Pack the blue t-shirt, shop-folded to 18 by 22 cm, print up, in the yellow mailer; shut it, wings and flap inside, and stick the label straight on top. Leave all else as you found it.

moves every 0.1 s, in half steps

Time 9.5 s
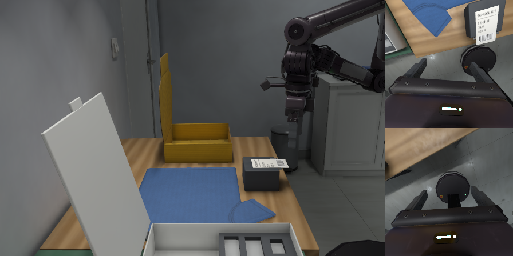C517 R610592608500600500538500593110e691571634 L570586496500600500538500593110e630486466

R502498501 L504498501
B502502501
B507506504
R502500501 B514513509
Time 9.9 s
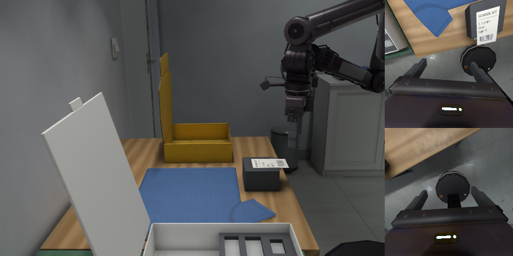C517 R608592606500600500537500593110e688571633 L569586494500600500537500593110e629486465

B521519514
B528525517
L499502498 B533530520
B537535524
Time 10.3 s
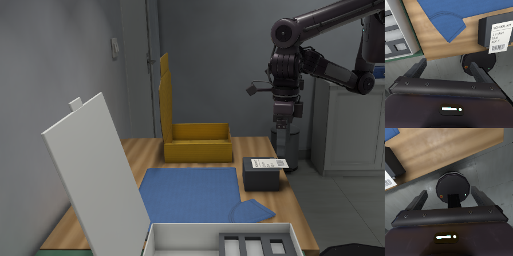C517 R589592595500600500532500595110e671571627 L557586480500600500532500595110e620487456

B541539527
B545542528
B547544530
B548546531
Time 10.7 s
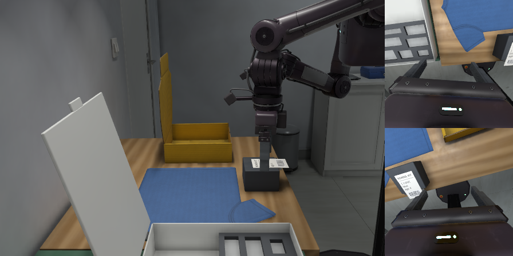C517 R563592574500600500523500597110e642571614 L541586457500600500523500597110e607486439

B549546531
B548545531
B546544530
B544541528
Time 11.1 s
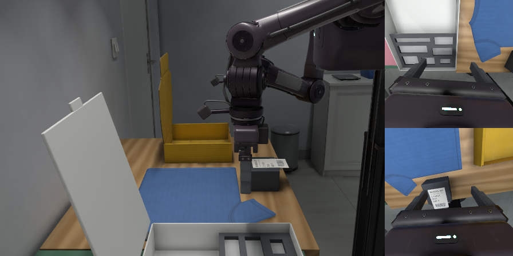C517 R537592550500600500514500599110e611571597 L526586431500600500514500599110e593485420

B541538526
B537534524
B532530521
B527524517
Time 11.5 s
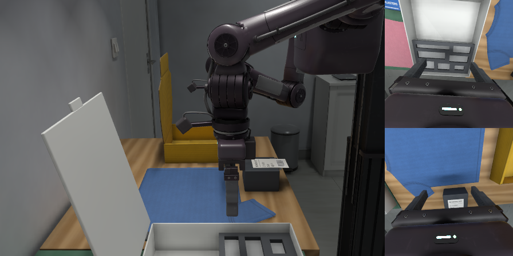C517 R519592531500600500507500600110e589571583 L516586412500600500507500600110e584485404

B520518513
B513512508
B507506504
hold
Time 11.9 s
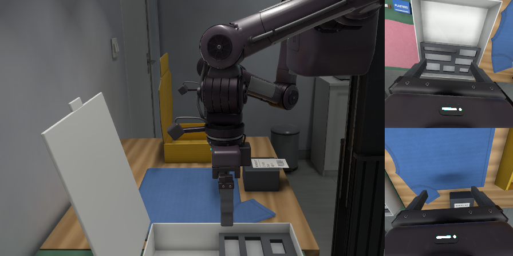C517 R514592524500600500504500600110e581571577 L514586405500600500504500600110e581485398

hold
hold
hold
hold
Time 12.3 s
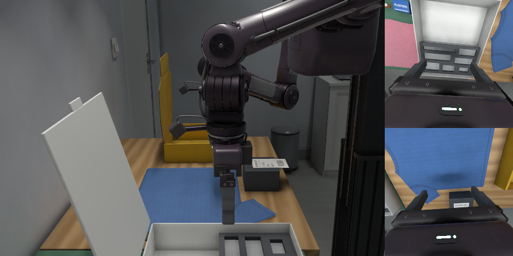C517 R514592525500600500504500600110e581571576 L514586406500600500505500600110e581486398

hold
hold
hold
L505496506
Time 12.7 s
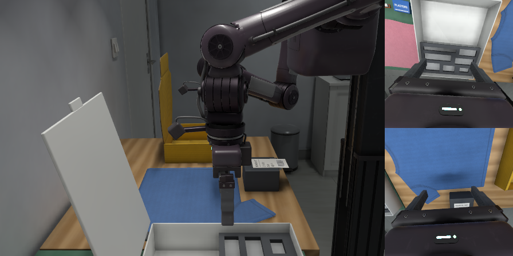C517 R514592525500600500504500600110e581571576 L514586406500600500504500600110e581486398

R506500508 L509498513500498500500
R508502515500500500494 L514500523500496500494
R513502525e520504504 L519500539500494500500
R517504532500500500487 L524500551500492500488
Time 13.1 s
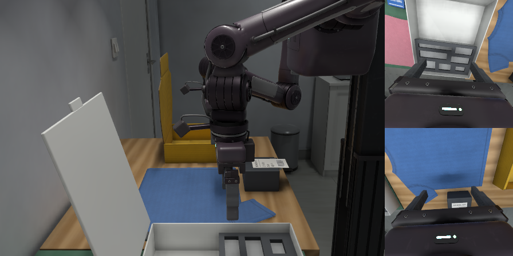C517 R516593528500600500504500600110e583572577 L517587412501600500501500600110e581484398

R521506540 L529500563499490502500
R524510545500500500480 L534504573500488500481
R525514547 L534510579500488500500
R525516549500500500492 L536514582500486500493
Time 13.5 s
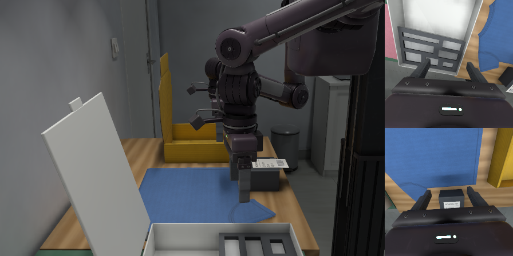C517 R521595538500600500504500600083e591572583 L523588428500600500492500600085e582484398

R523518547 L536516582500484500500
R524522543500500500492 L535518584500486500493
R523524542 L534522581500486500500
R521526540500500500493 L533524577500484500493
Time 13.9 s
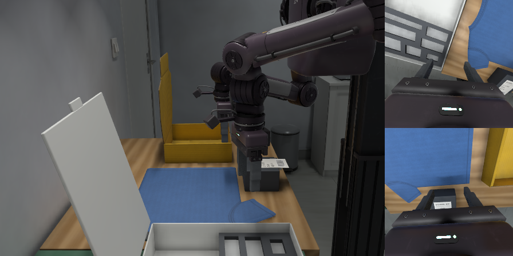C517 R525601548500600500504500600068e601572588 L531593446500600500480500598071e580499397

R521526534 L532526574500484500500
R520528531500502500492 L530528574500486500493e478590518
R517528526 L528528573500486500500e463560520
R514530521 L526530571500486500495e454544521
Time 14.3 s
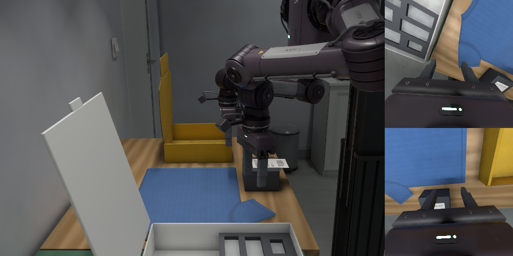C517 R529607554500600500505500600059e609570591 L537600462500600500469500595058e574517401

R513532519 L526532566500486500500e451540525
R514536517500500500495 L524534560500488500497e461542526
R514540515 L518522537502494501500e483530520
R515540513 L510508514e500512506
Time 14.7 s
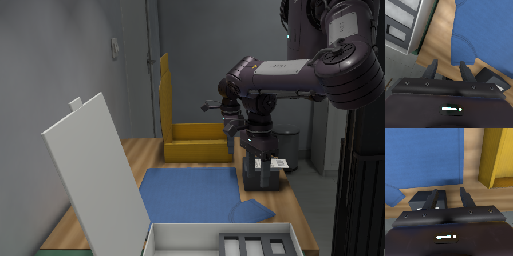C517 R532616557500600500505500600054e614569593 L540606473500600500462500593055e567526406

R510524509 Le502500501
L502498501500500500500
hold
hold
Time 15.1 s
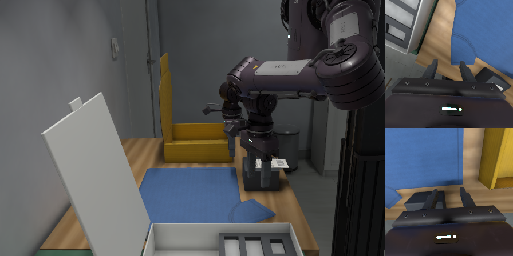C517 R532618558500600500505500600054e615568594 L541606473500600500462499593055e567526406

hold
hold
R504498501 L504498501
L506498502
R503498503
